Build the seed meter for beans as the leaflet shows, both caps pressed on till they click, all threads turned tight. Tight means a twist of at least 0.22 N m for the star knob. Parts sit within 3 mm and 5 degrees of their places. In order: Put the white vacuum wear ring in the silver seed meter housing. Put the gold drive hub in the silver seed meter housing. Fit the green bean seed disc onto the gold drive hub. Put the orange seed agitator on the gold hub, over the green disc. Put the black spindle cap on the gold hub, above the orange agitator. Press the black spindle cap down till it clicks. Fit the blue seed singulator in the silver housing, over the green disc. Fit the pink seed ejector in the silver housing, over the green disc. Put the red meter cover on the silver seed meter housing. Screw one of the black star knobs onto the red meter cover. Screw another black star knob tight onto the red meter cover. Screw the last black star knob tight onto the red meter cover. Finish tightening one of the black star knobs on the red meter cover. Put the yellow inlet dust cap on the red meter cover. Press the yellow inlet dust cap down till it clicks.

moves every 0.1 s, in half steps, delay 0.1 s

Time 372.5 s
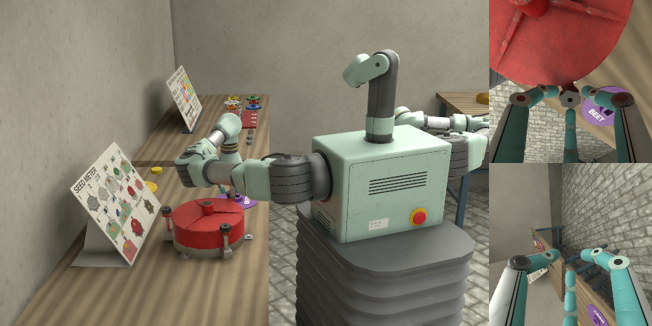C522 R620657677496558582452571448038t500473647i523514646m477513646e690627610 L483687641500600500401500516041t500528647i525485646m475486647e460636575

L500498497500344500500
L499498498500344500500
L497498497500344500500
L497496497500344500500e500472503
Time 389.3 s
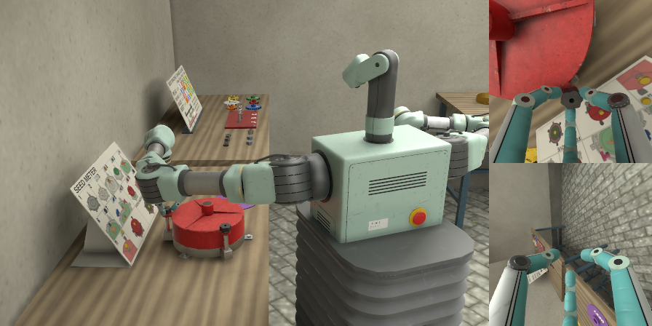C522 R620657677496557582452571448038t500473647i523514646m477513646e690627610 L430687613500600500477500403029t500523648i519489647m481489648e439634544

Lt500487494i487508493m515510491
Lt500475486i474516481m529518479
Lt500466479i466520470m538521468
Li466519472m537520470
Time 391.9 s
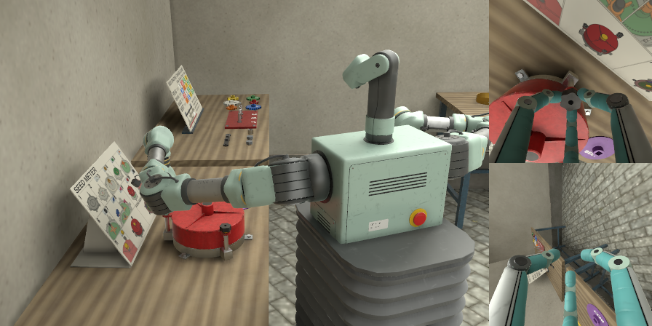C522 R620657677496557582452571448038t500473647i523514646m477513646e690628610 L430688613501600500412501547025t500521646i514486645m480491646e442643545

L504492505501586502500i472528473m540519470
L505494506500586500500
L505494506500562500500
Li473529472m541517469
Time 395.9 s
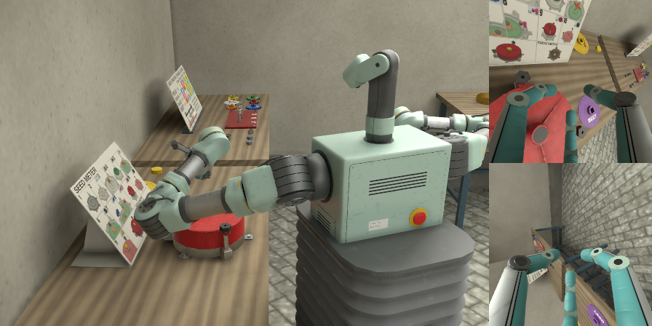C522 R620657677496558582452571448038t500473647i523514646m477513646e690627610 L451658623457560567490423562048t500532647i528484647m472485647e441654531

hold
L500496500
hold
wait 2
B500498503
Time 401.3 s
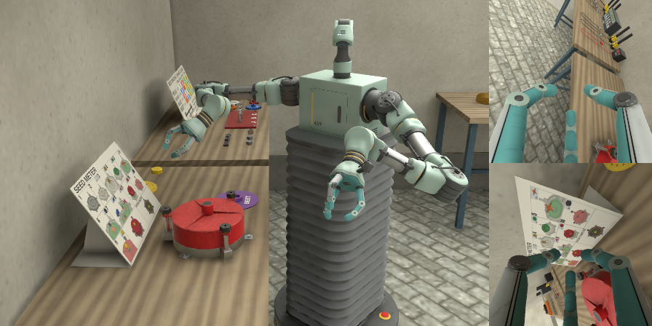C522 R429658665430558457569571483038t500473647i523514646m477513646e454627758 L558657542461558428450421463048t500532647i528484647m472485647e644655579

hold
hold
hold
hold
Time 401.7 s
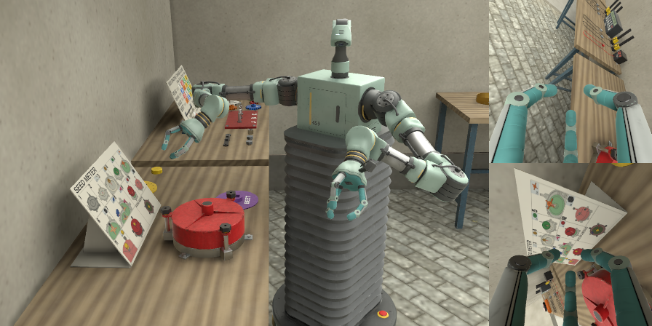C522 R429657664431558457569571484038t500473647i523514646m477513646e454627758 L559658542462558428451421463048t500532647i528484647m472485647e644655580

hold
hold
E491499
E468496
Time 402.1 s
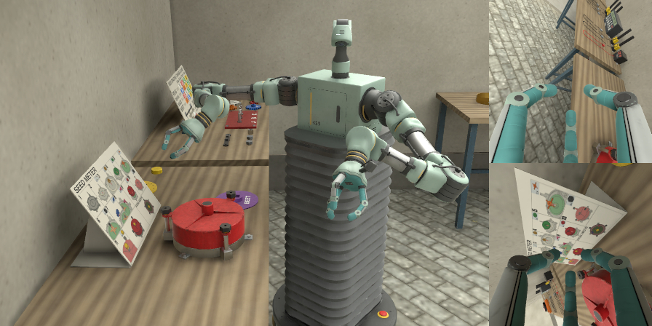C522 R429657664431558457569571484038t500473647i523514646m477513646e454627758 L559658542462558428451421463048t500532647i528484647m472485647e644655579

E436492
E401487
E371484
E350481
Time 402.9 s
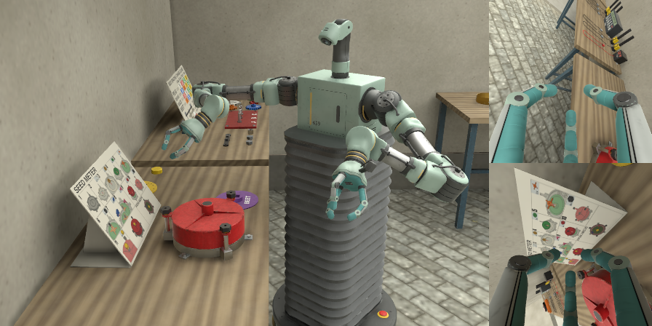C522 R429657664431558457569571484038t500473647i523514646m477513646e454627758 L559658542462558428451421463048t500532647i528484647m472485647e644655579

E412489
E448493
hold
hold
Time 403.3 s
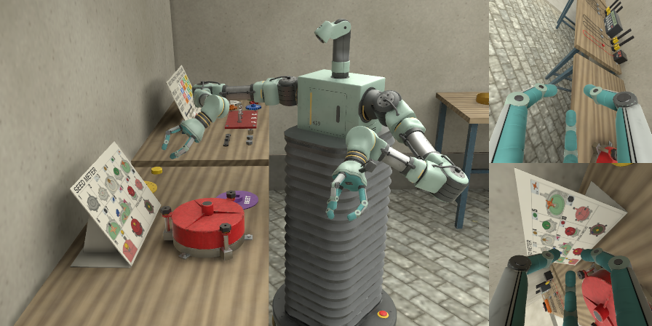C522 R429657664431558457569571484038t500473647i523514646m477513646e454627758 L559658542462558428451421463048t500532647i528484647m472485647e644655579

hold
hold
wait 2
R495506526500504500500t500494500i505503500m495503500
R486518551500508500500t500487500i512506500m488507500
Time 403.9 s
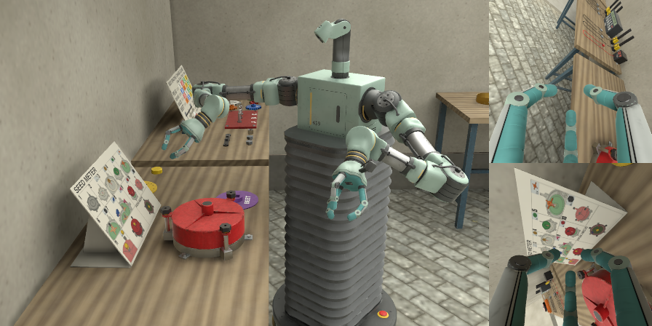C522 R429657664431558457569571484038t500473647i523514646m477513646e454627758 L559658542462558428451421463048t500532647i528484647m472485647e644655579

R474534586502514502500m489506500
R466544609504520502500
R460550624508524503500
R459552630510524499500
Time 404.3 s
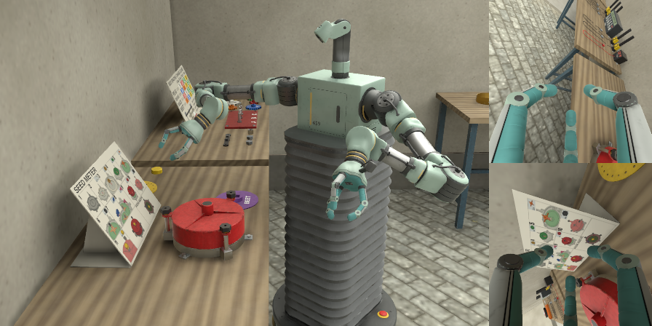C522 R425662676427557462567572480063t500460647i534520646m466520647e457628769 L559658542462558428451421463048t500532647i528484647m472485647e644655579

R459552632513524489500
R457550630516524480500
R457550628518524468500
R458548624518524462500
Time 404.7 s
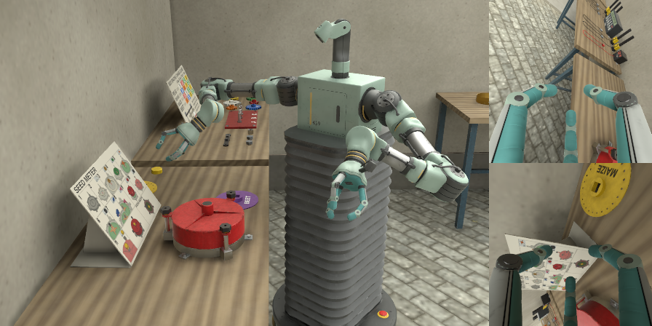C522 R419671695427563475568569476064t500460647i535520646m465520647e463626781 L559658542462558428451421463048t500532647i528484647m472485647e644655579

R458546622517522456500
R458546622515522453500
R458546622513520453500
R458546624511520453500
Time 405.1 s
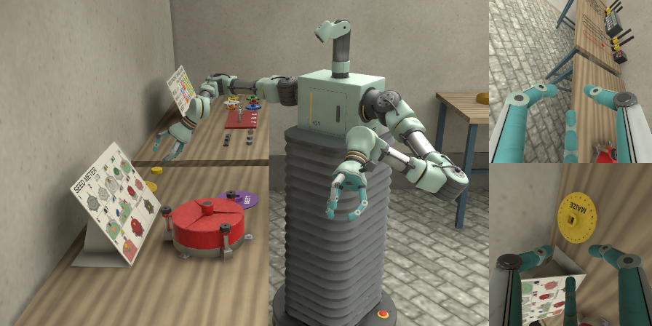C522 R412679714441580490579555474064t500460647i535520646m465520647e467624788 L559658542462558428451421463048t500532647i528484647m472485647e644655579

R458546624509520453500
R456546624505520452500
R456546624503520452500
R456548624501520452500
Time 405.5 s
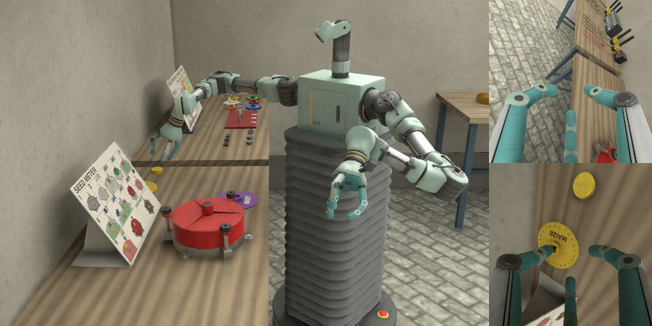C522 R406687733462592499587536467064t500460647i535520646m465520647e469623791 L559657542462558428451421463048t500532647i528484647m472485647e644655579

R456548626499520452500
R458548622497518451500
R461542610495516457500
R469534593494514465500
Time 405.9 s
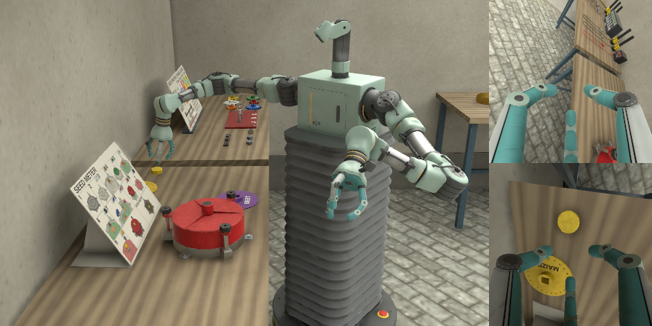C522 R400695752487599502590513458064t500460647i535520646m465520647e466625787 L559657542462558428451421463048t500532647i528484647m472485647e644655579

R481522562497510477500
R492510535
hold
hold
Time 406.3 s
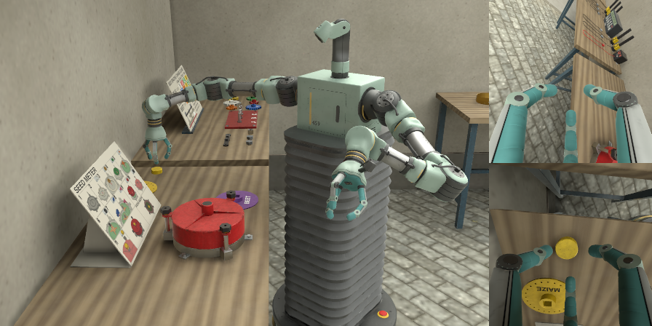C522 R397699761500600499589500454064t500460647i535520646m465520647e463627782 L558657542462558428451421463048t500532647i528484647m472485647e644655579

hold
R502496500500500500500
R502496500
hold
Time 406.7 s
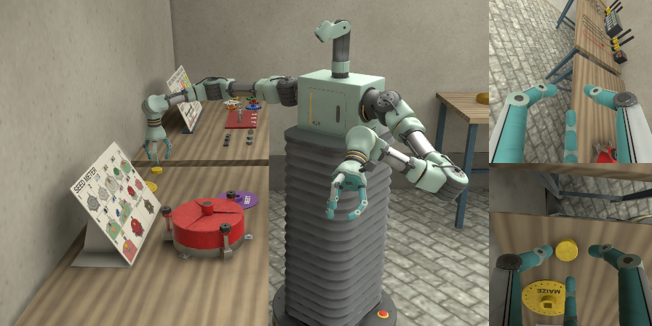C522 R397699762500600500588500453064t500460647i535520646m465520647e463627782 L559657542462558428451421463048t500532647i528484647m472485647e644655579

R502498500
R496514498
R491534493e483512470
R489552491
R489560491
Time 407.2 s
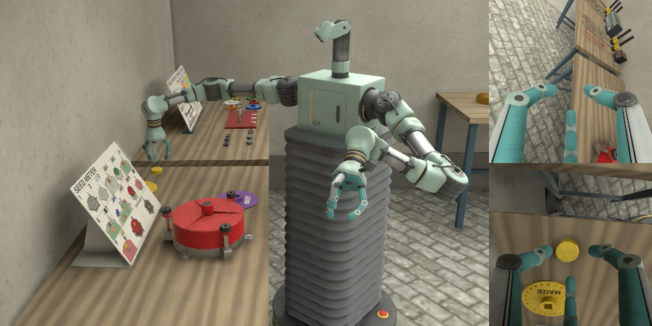C522 R396702761500600500588500453064t500460647i535520646m465520647e462629779 L559657542462558428451421463048t500532647i528484647m472485647e644655579

R494554495
R498544498
R502528502
hold
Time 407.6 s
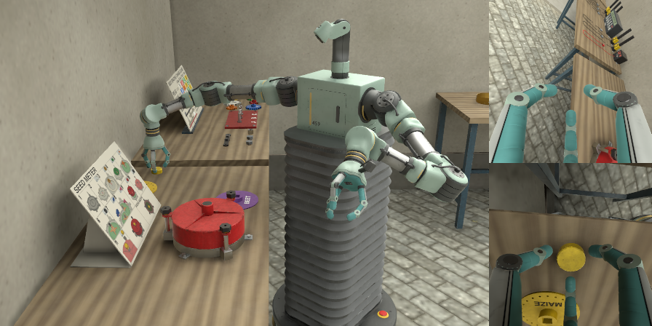C522 R394710760500600500588500453064t500460647i535520646m465520647e460632775 L558658542462558428451421463048t500532647i528484647m472485647e644655579

hold
Rt500505500i497498500m504498500
Rt500513500i490494500m510494500
Ri490494500m510494500
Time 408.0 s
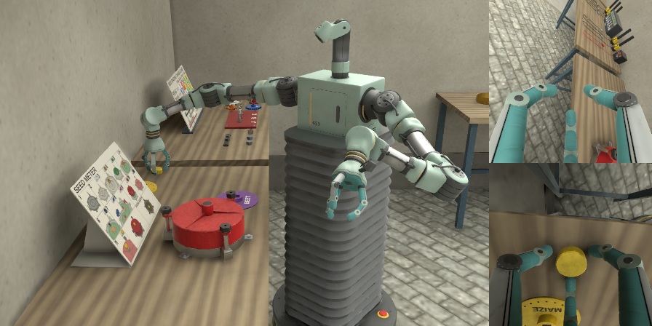C522 R394712760500600500588500453060t500463647i534519646m467519647e460632775 L559657542462558428451421463048t500532647i528484647m472485647e644655579

Rt500513500i490494500m511494500
Rt500501500i498499500m505497500
Rt500513495i484491494m516491493
Rt500524488i470483483m530482482
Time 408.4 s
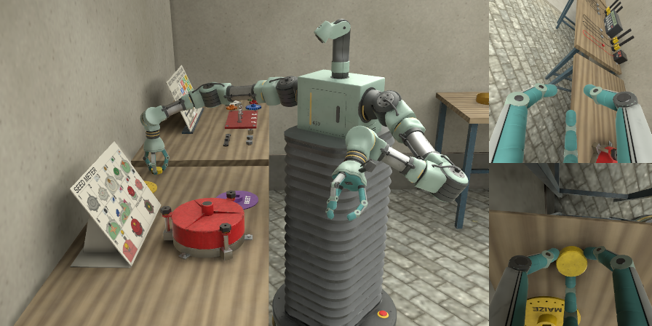C522 R394712760500600500588500453045t500471648i528516647m474515648e460632775 L559657542462558428451421463048t500532647i528484647m472485647e644655579

Rt500533481i460478472m539478472
hold
Rt500531483m537478473
Ri462476473
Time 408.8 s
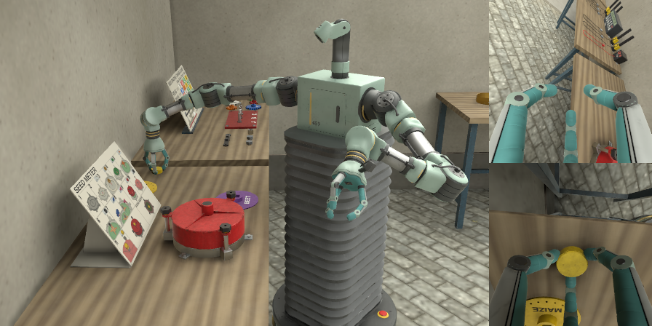C522 R394712760500600500588500453041t500474646i526516646m475515646e460632775 L559657542462558428451421463048t500532647i528484647m472485647e644655579

hold
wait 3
R506494497
hold
hold
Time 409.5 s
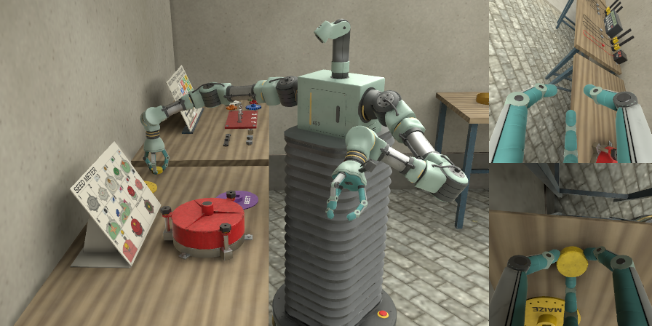C522 R394712760500600500588500453041t500474646i527515646m475515646e461632776 L559657542462558428451421463048t500532647i528484647m472485647e644655579

hold
hold
R502468498
R505440493
R516410470500494500500
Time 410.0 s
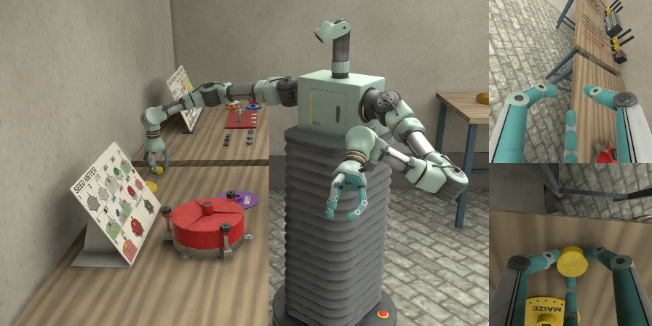C522 R394710760500600500588500453041t500474646i527515646m475515646e461631776 L559657542462558428451421463048t500532647i528484647m472485647e644655579

R531396443500490500500
R544398414500486500500
R554406395500486500500
R560418382502484500500t500529484i460478473m538478473
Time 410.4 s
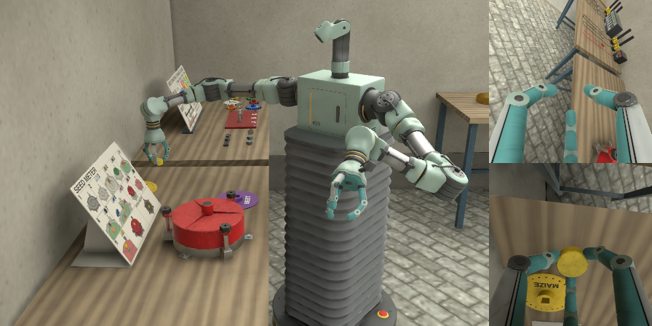C522 R398696752500600500591500458041t500474646i527515646m475515646e463626780 L559657542462558428451421463048t500532647i528484647m472485647e644655579

R563426374500484500500
R563430372500484500500
R563432370500484500500
R563434370500484500500
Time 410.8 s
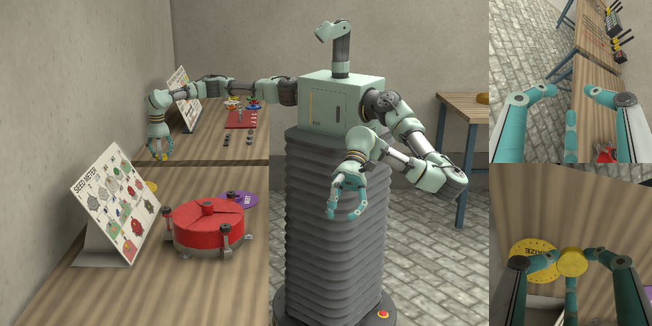C522 R407685733500600500594500465041t500474646i526516646m475515646e461624778 L559658542462558428451421463048t500532647i528484647m472485647e644655579

R565440369500484498500e471484440
R567448367500484498500
R568456365500484498500
R568464363500484500500
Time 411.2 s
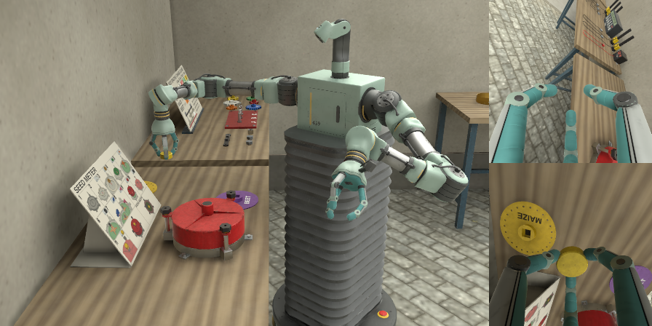C522 R416677713500600500596500473041t500474646i526516646m475515646e457622769 L559657542462558428451421463048t500532647i528484647m472485647e644655580

R568472361500484500500
R570480359500484500500
R570486359498484500500
R570492359498484500500
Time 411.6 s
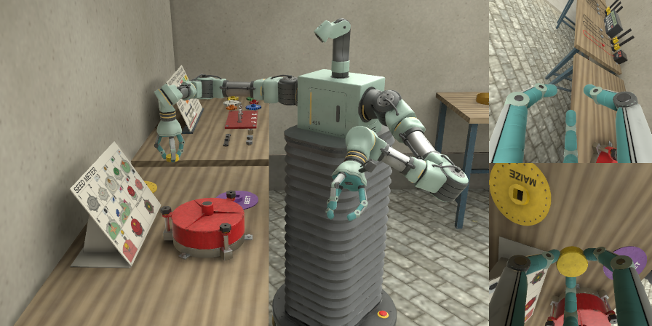C522 R426673692500600501598500481041t500474646i526516646m475515646e453621755 L559658542462558428451421463048t500532647i528484647m472485647e644655580

R570496359498484500500
R570496359500484500500
R570498359500484500500i462476472m538479473
R570496359500484500500
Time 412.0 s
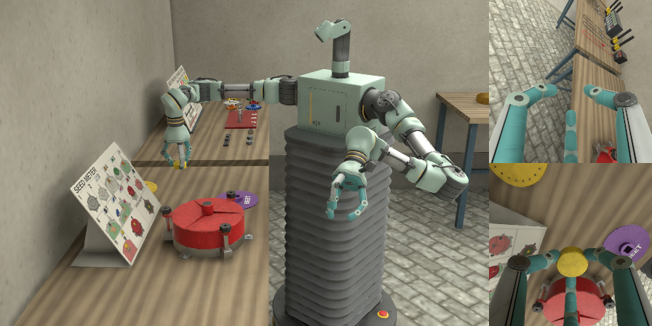C522 R436673671500600500599500489041t500474646i526516646m475515646e451620737 L559658542462558428451421463048t500532647i528484647m472485647e644655580

R570496359498484500500
R568496361498484500500
R568498361498484500500
R570498361500484500500
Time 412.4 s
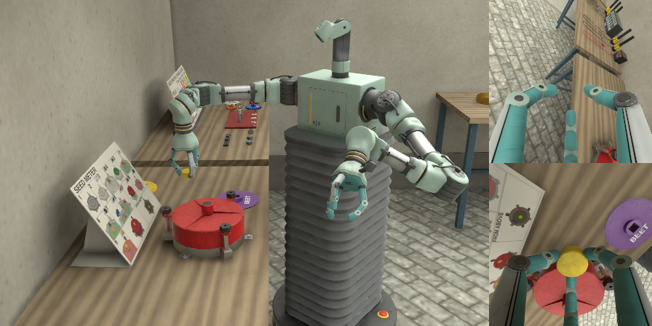C522 R446673649500600500600500498041t500473646i527515646m476515646e452620717 L559658542462558428451421463048t500532647i528484647m472485647e644654580

R570498361500484500500
R570498361500484500500
R568496363498484500500
R560496376498486502500
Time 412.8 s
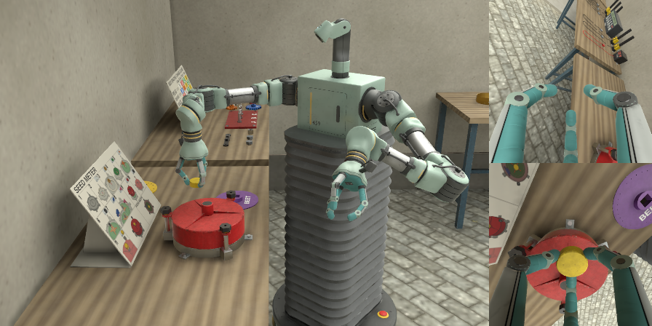C522 R456673628501600501600499506041t500473646i527515646m476515646e460620696 L559658542462558428451421463048t500532647i528484647m472485647e644654580

R552498397498488502500
R536498434i461478473m536478474
hold
hold
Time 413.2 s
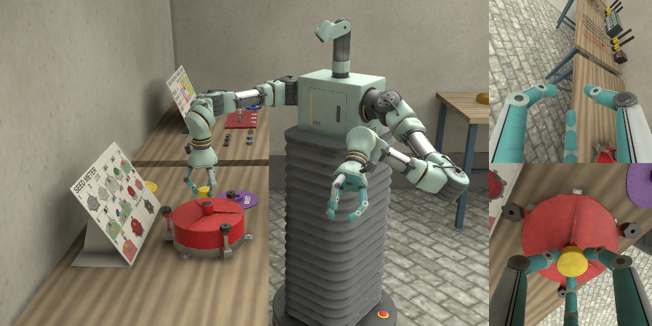C522 R464673612500600500599500512041t500473646i527515646m476515646e467620683 L559658542462558428451421463048t500532647i528484647m472485647e644654580

Rt501529485i461477472
hold
hold
hold
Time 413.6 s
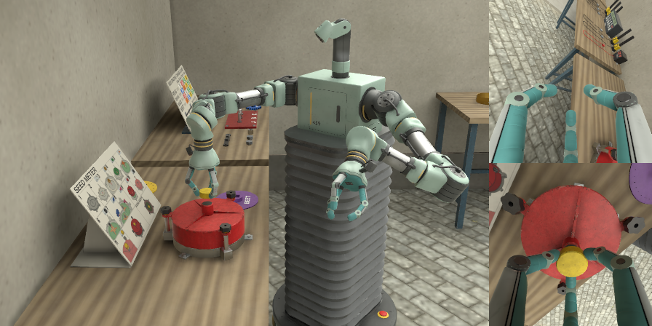C522 R464673612500600500599500512041t500473646i526515646m476515646e467620682 L559658542462558428451421463048t500532647i528484647m472485647e644654580

hold
R500498504
R497498506
hold
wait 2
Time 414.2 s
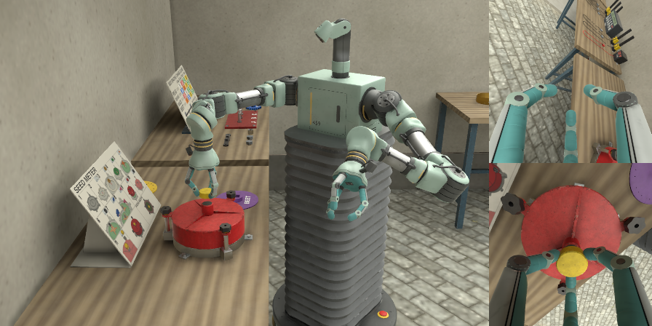C522 R464673612500600500599500512041t500473646i526515646m476515646e467620683 L559658542462558428451421463048t500532647i528484647m472485647e644654580

hold
R502518502502500498500
R502538500
R504546498
R502542498
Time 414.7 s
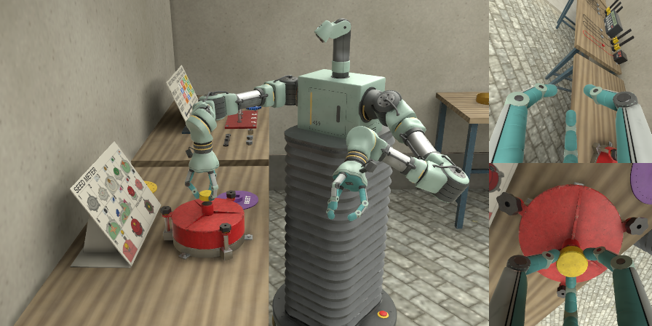C522 R464677612501600501599499512041t500473646i526515646m476515646e468623682 L559658542462558428451421463048t500532647i528484647m472485647e644654580

R502532500
R502526504
R502518504
R502520504
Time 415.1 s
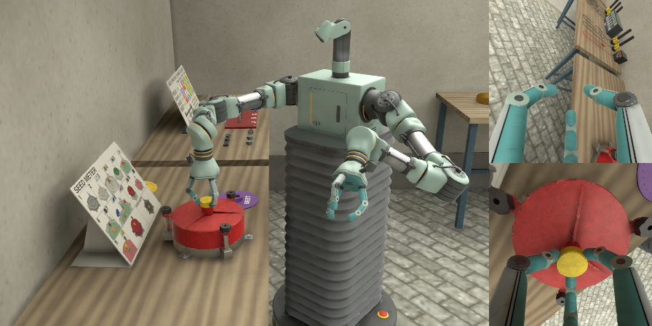C522 R464681611500600501599500512041t500473646i526515646m475514646e468625681 L559657542462558428451421463048t500532647i528484647m472485647e644654580

hold
hold
hold
hold
Rt500516494i478487490m521488490
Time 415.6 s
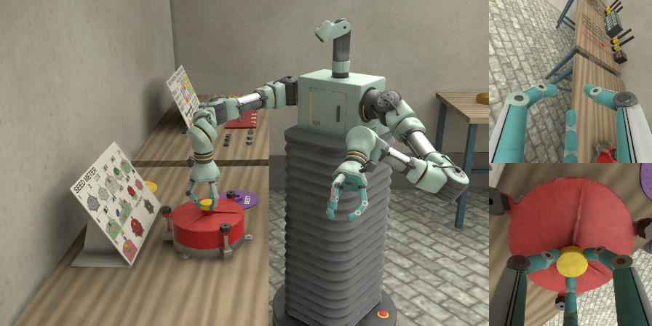C522 R464683611501600501599499512042t500472646i527515646m476515646e468626682 L559658542462558428451421463048t500532647i528484647m472485647e644654580

Rt500501500i499500500m501500500
Rt500499500i501501500m499501500
Rt500498500i501501500m498501500
Rt500497500i501501500m498501500
Ri501501500m498501500
hold
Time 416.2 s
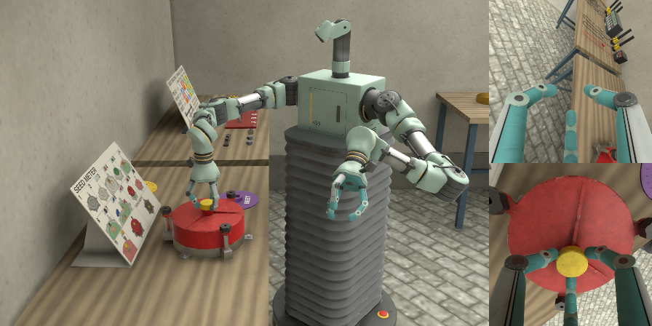C522 R464683611501600501599499512048t500469646i530517646m473516646e468627681 L559658542462558428451421463048t500532647i528484647m472485647e644654580

hold
R499484506t500496500i502502500m497502500
R501464508i501501500m496502500
R501454508498500502500t500496500i501501500
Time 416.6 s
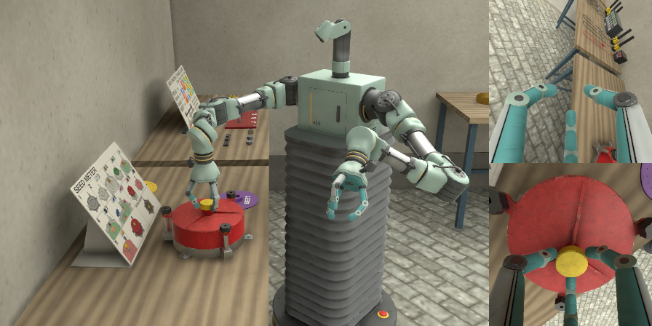C522 R464683611501600501599499512053t500466647i531518646m471518646e468626682 L559658542462558428451421463048t500532647i528484647m472485647e644654580

R503460506
hold
hold
hold
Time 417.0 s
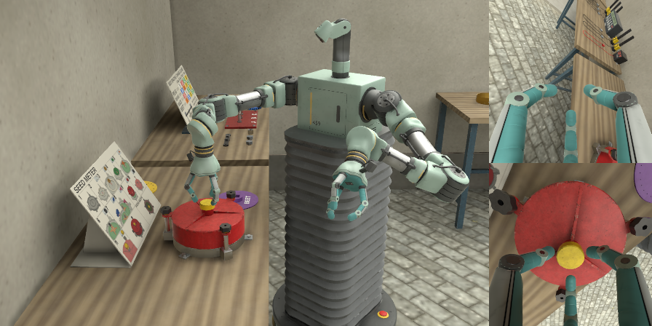C522 R465678612500600500599500512057t500463647i531518646m468519646e467623682 L559658542462558428451421463048t500532647i528484647m472485647e644654580

hold
Rt500505500i496498500m504497500
hold
Rt500505500i496498500
Rt500505500i496498500m504498500
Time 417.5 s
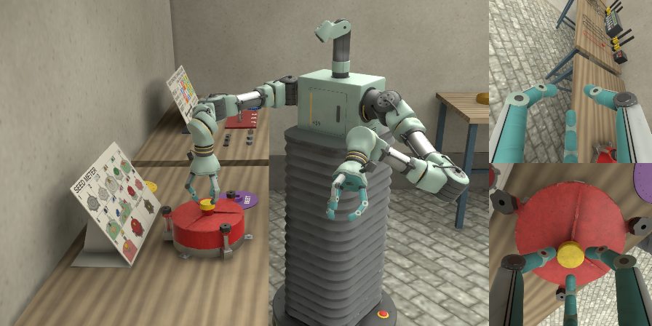C522 R465677612500600500599500512049t500468647i528517646m471517646e467623682 L559658542462558428451421463048t500532647i528484647m472485647e644654580

Rt500505500i496498500m504498500
Rt500505500i496498500m504498500
Rt500505500i496498500m504498500
Rt500505500i496498500m503498500
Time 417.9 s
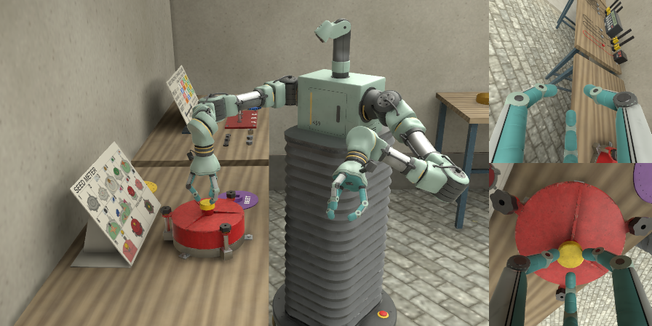C522 R465677612500600500599500512039t500474647i524514646m476514646e467623682 L559658542462558428451421463048t500532647i528484647m472485647e644654580

Rt500505500i496498500m503498500
Rt500505500i496497500m503498500
Rt500505500i496497500m504498500
Rt500505500i496497500m504498500
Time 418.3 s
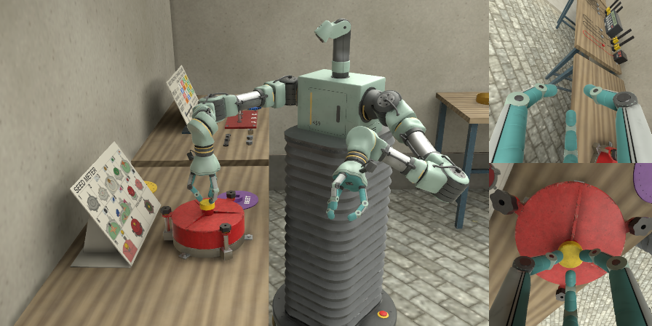C522 R465678612500600500599500512029t500480647i520512646m479512646e467623682 L559658542462558428451421463048t500532647i528484647m472485647e644654580

Rt500505500i496498500m504498500
Rt500505500i496498500m504498500
Rt500505500i496498500m504498500
Rt500505500i496498500m504498500
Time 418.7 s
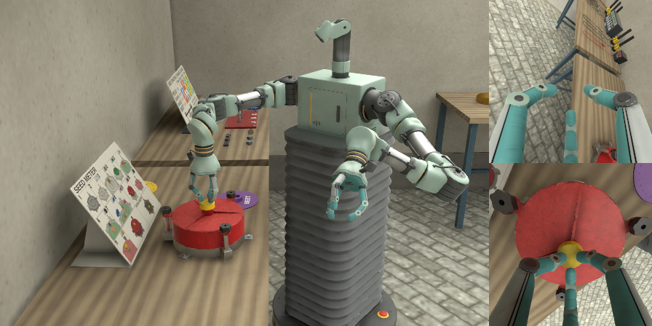C522 R465678612500600500599500512018t500486647i515509646m484510646e467623682 L559658542462558428451421463048t500532647i528484647m472485647e644654580

Rt500505500i496498500m504497500
Rt500505500i496497500m504497500
Rt500505500i496497500m504497500
Rt500505500i496497500m504498500
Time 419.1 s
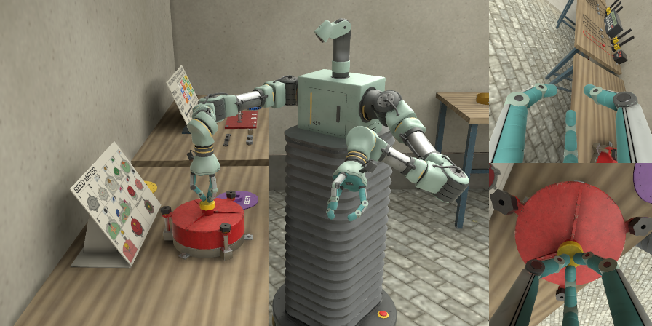C522 R465678612500600500599500512007t500492647i511506647m488507647e467623682 L559658542462558428451421463048t500532647i528484647m472485647e644654580

Rt500503500i495498500m504498500
Ri495497500m504498500
R500502504i495497499m505497499
R500512504m505497500
